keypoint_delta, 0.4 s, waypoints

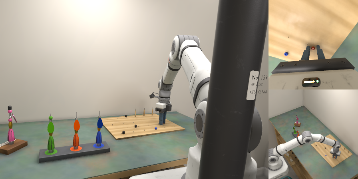R 187 353 1080, 0 100 0, 58 0 81, 24. Base. Camera 376, 1 15 99, 100 -6 0

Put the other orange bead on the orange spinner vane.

R500500500514500518486500480 B500500500
